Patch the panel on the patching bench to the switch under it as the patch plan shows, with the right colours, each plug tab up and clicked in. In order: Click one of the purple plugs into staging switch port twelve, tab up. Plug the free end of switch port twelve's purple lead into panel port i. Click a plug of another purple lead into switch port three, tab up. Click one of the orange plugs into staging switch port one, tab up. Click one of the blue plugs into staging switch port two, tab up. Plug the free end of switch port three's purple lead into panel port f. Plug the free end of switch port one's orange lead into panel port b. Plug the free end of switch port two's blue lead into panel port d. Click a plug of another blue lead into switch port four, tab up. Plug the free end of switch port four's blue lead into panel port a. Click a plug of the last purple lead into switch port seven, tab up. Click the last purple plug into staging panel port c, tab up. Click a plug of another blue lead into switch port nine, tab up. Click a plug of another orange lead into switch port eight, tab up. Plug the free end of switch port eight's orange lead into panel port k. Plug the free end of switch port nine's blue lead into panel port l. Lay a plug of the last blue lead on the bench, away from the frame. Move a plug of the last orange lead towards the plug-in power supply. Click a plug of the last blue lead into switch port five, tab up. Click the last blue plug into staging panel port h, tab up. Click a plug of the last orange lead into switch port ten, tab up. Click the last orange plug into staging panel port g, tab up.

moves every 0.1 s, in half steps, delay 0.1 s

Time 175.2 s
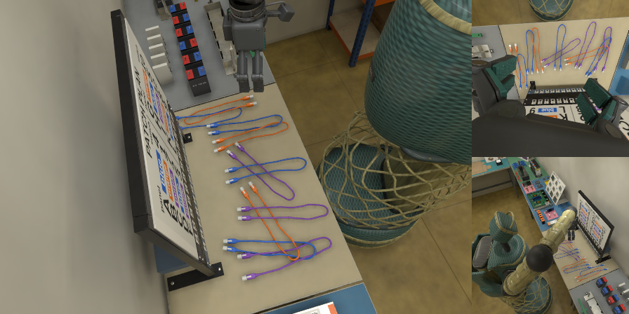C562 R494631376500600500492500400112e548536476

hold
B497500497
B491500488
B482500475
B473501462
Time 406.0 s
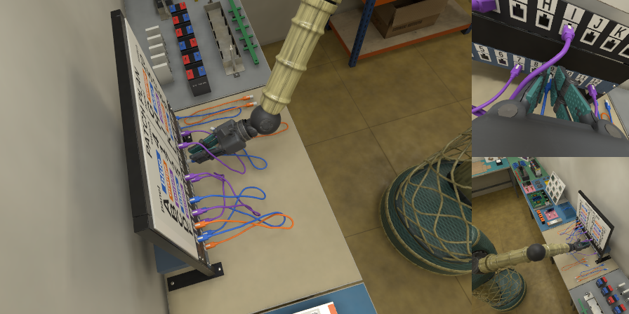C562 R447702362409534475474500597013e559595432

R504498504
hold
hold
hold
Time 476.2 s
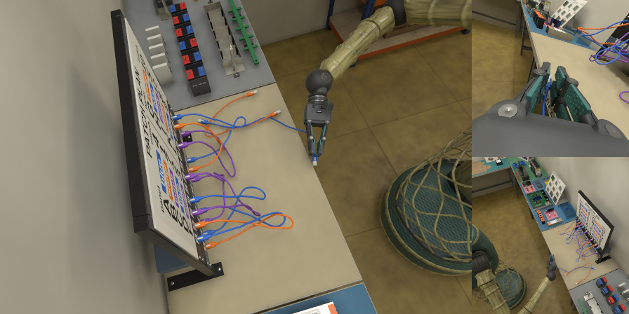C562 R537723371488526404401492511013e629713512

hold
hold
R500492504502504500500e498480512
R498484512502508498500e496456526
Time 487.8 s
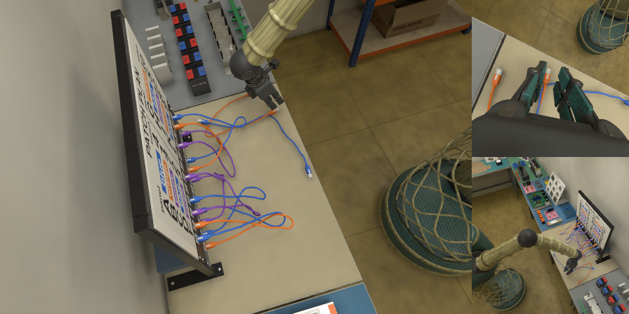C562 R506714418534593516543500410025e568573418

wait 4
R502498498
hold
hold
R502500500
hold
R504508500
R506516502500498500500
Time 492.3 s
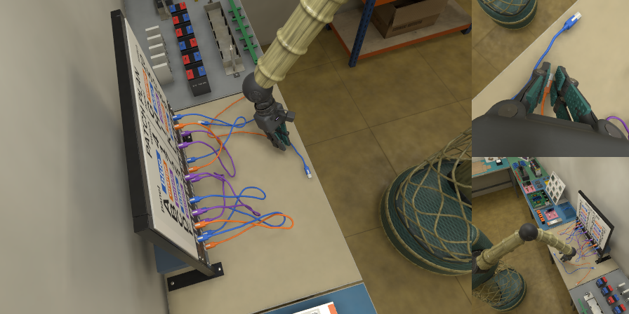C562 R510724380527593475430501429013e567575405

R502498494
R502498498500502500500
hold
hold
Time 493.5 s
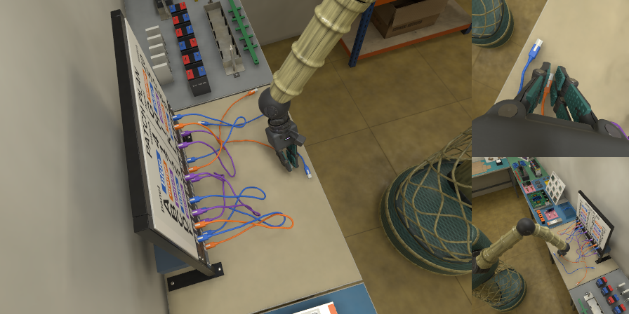C562 R516724360516593467410500456013e570571397

R532500402500528500500
R532500400498522500500
R532502402498520500500
R532502404500518500500
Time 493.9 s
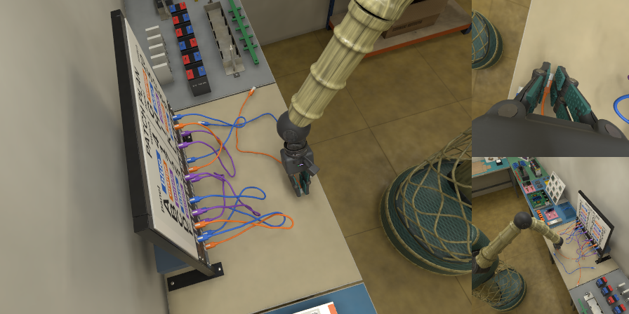C562 R524725336508593464403500477013e576569381

R530502408500516500500
R526504422500512500500
R520508440498508500500
R512508462498506500500
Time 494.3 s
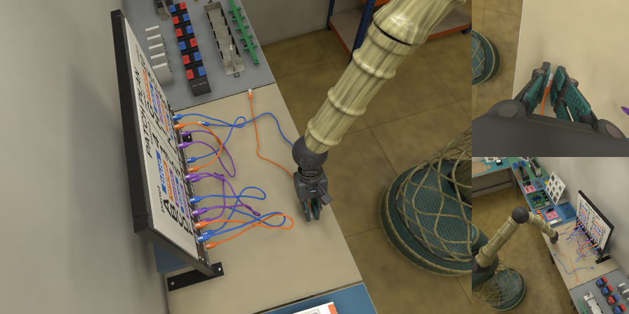C562 R528726321505593464401500486013e579569371

R506506482
R502502494
hold
hold
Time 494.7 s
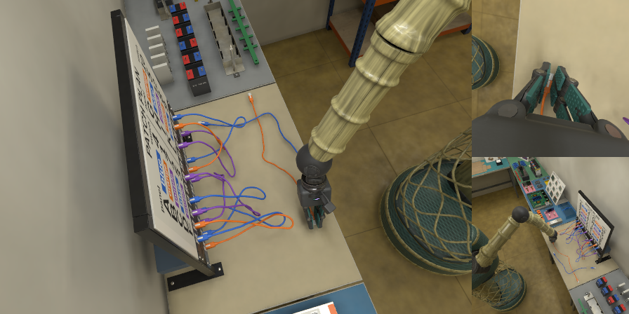C562 R530727317505593463401500488013e579570369

hold
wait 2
R500500498500500500512
hold
hold
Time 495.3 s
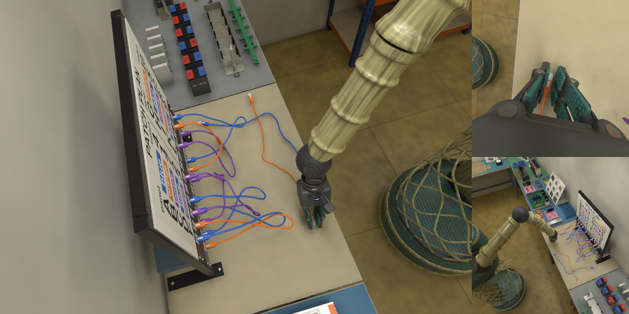C562 R529727317505593463401500488021e579570369

hold
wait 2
R502492500
R502482502
R500468510496498500500
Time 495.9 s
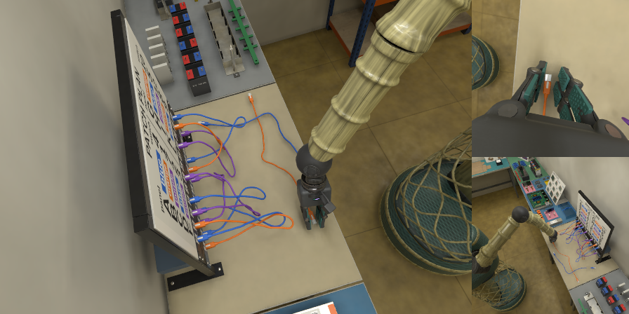C562 R530725317505593463401500488025e580569369

R500458522490496500500
R500456552478492496500e478478608
R500460580466488492500e466490640
R498466600456486490500e464506646
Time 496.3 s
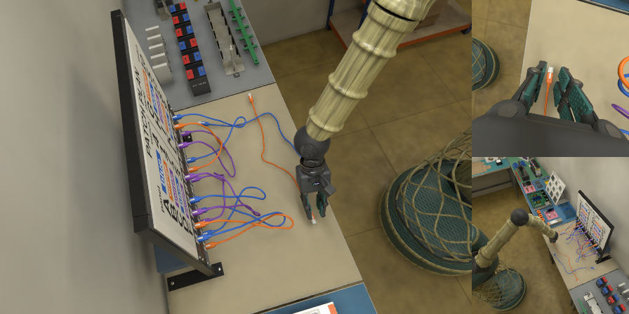C562 R530716327509586450402500482025e577564389

R498474610450484488500e464522626
R498488608448484486500e458544600
R496504600448484484500e448568606
R496522592452484484500e442596620
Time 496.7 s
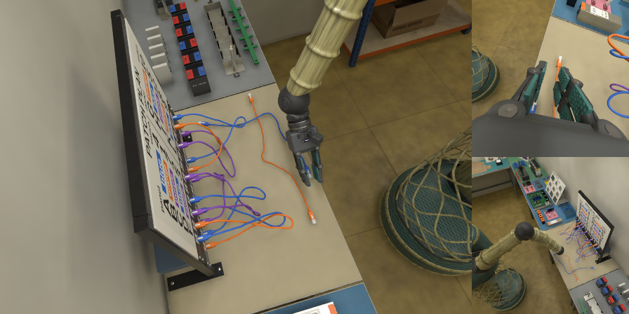C562 R530713349523561424404500471025e568572414

R496534588454484484500e444612618
R498530568464488486500e458596586
R500520542478494490500e476562550
R502508518488496496500
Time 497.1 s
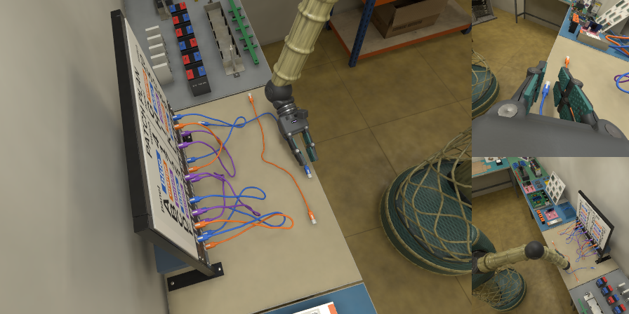C562 R529719363534538414407500463025e561588431

R502504506494498498500
hold
hold
hold
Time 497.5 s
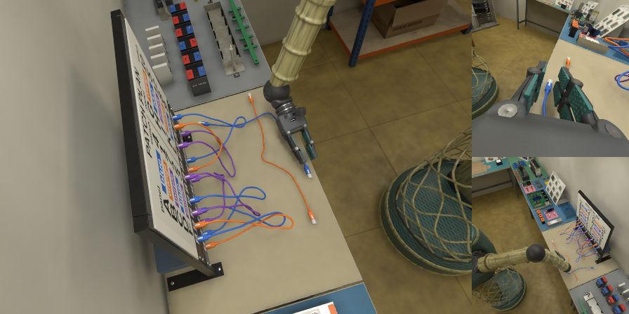C562 R529720365535534413407500462025e559593434

hold
hold
hold
R502504494506504502500
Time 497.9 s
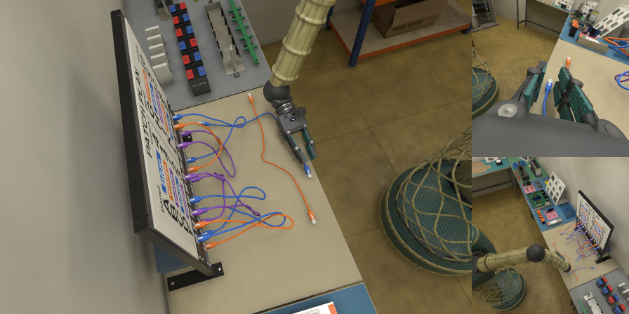C562 R529720365535534413407500462025e559593434

R504508486514510504500
R504516478518514506500
R504522476520516508500
R502520484514512506500
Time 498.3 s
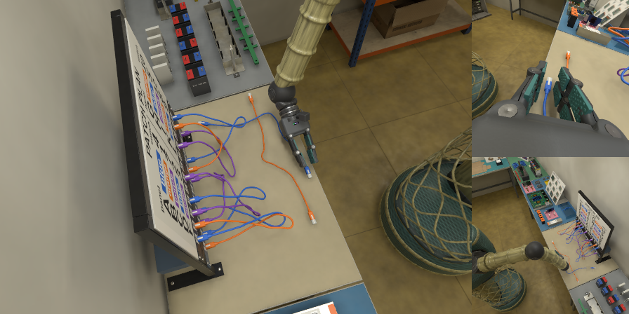C562 R529723361526546415404500471025e561588430

R500512494
R500506500
hold
hold
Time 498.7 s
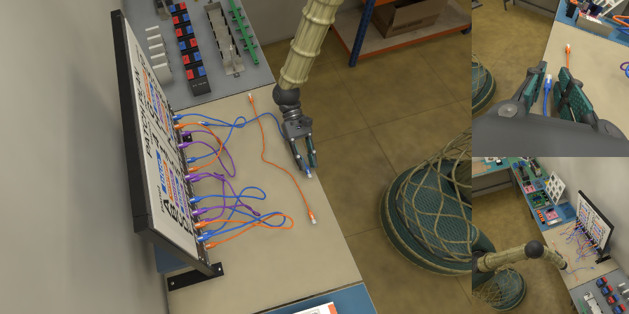C562 R529725361523548415404500473025e561588430

hold
R500500500
hold
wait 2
R502500498500500500475
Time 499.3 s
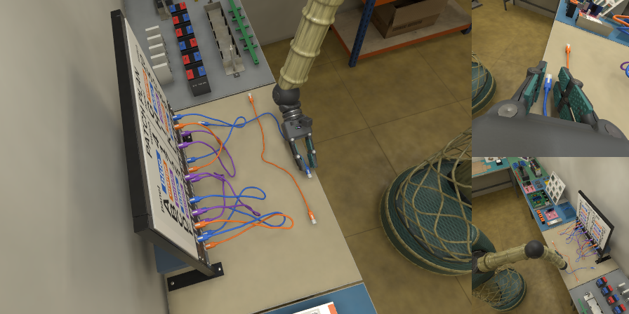C562 R529725361523548415404500473025e561588430

hold
hold
R500498500
hold
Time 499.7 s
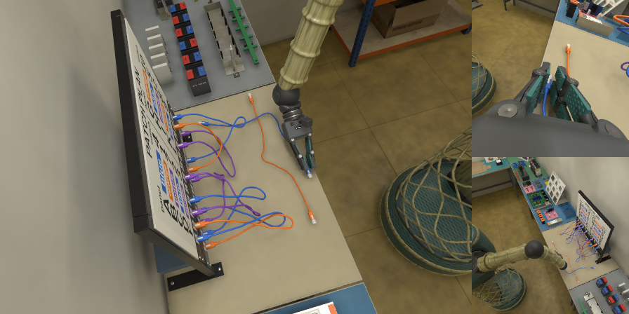C562 R529725361523548415404500473013e561588430

hold
hold
Re500504516
Re504514554
Re506524582
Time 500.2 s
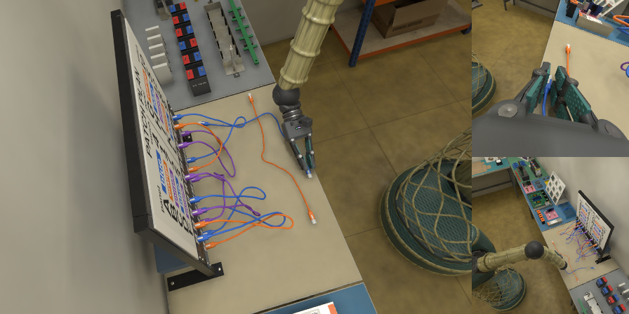C562 R529725360524548415404500473013e561589431

Re508530590
Re508534584
Re510536580
Re512538576
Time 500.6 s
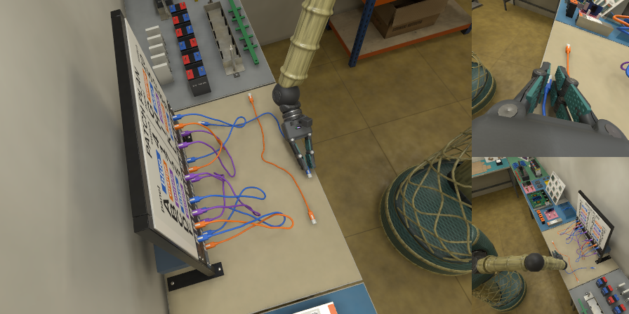C562 R529725361524548415404500473013e563595449

Re512540572
Re512542568
Re512544562
Re514544558
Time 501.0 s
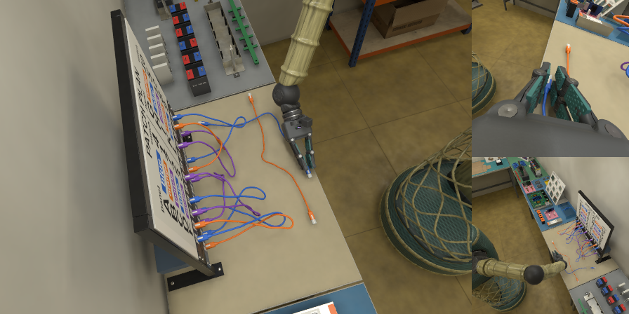C562 R529725361524548415404500473013e565603464

Re514546556
Re514546552
R500498498e514546548
Re514548544
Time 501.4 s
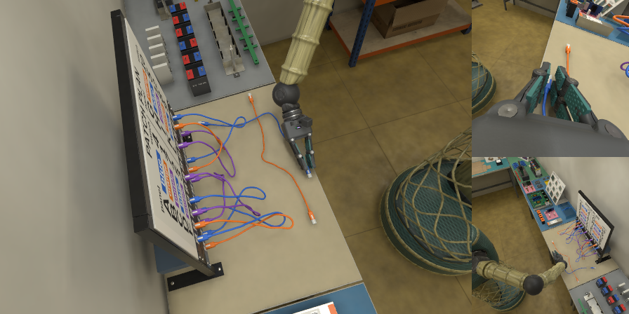C562 R529725361524548415404500473013e568612476

Re516546544
Re514546538
Re516546538
Re514546532
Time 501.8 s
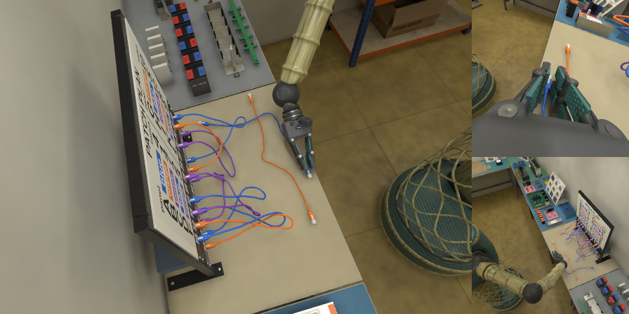C562 R529725360524548416404500473013e571622484

Re514546530
Re514544528
Re514544526
R500498500e514538524
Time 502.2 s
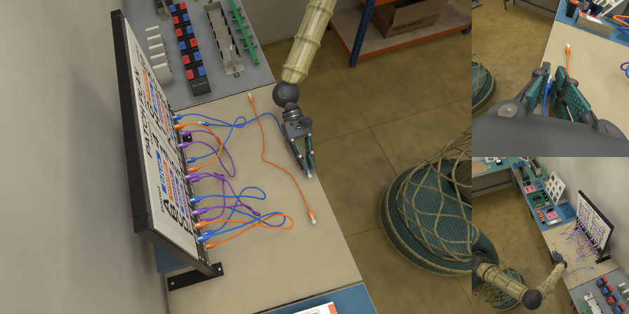C562 R529725360524548416404500473013e574632491

hold
hold
hold
R502492496496502500500
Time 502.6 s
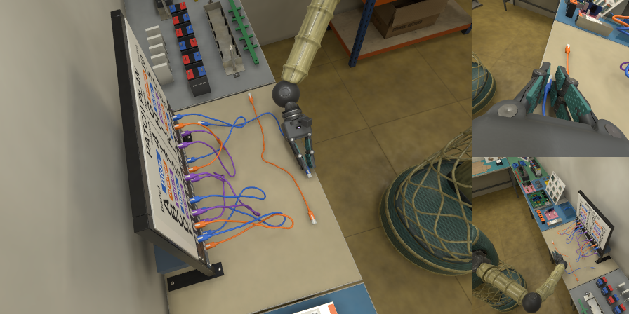C562 R529725361524548415404500473013e576637494

R506482490492508496500
R516472472492520488500
R528464450494532480500
R532466438506540476500e504484502
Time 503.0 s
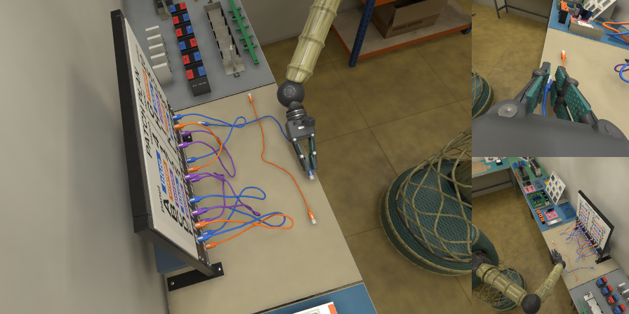C562 R531721356517543411402505483013e578638495

R534470432516544474500e492458486
R534472430520544476500e478432462
R534464420512546484500
R534456410500552492500
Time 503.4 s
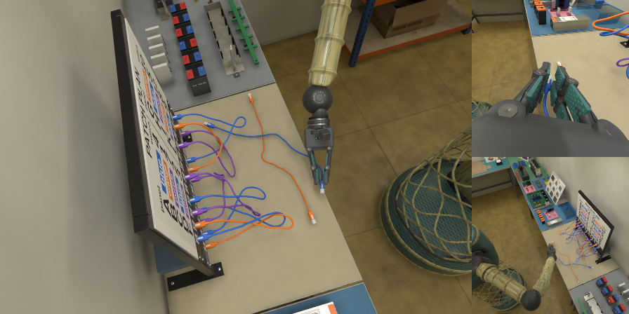C562 R539714339494550414405523520013e574625489

R536452410490552502500
R534456416484548510500
R530458422480546516500e452536434
R526456422484546516500e444520400
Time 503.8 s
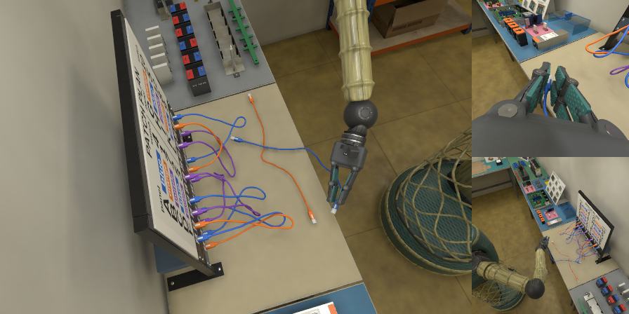C562 R545705323465543417415523548013e567623479

R524452418490546514500
R512454430498544510500
R486456460502540508500
R452462500504534506500
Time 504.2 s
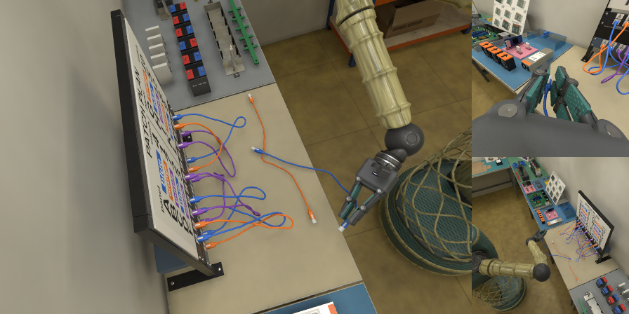C562 R547694308434534433435519574013e555620449

R422466540504528504500
R406468560506524504500
R400470568506522504500e522478552
R402474566506522502500e522480546
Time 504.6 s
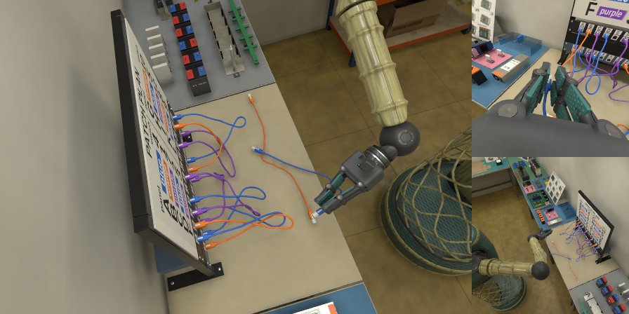C562 R531688317423534446448515584013e557616453

R402478562506522504500e518486540
R402494560508522504500e512494524
R402510556510522504500e504498508
R402526546512520506500e496502494
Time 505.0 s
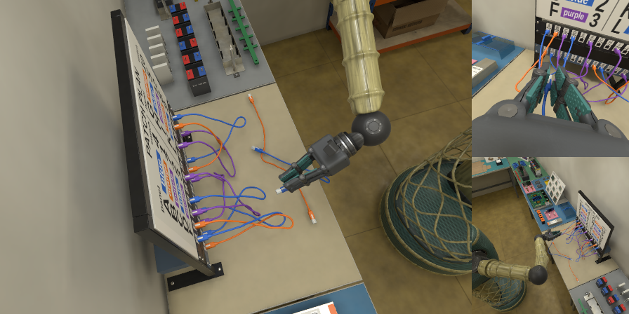C562 R509685331415534461462509592013e561613461

R404538536512518506500
R408542522510514504500
R414538504508510504500
R418534488
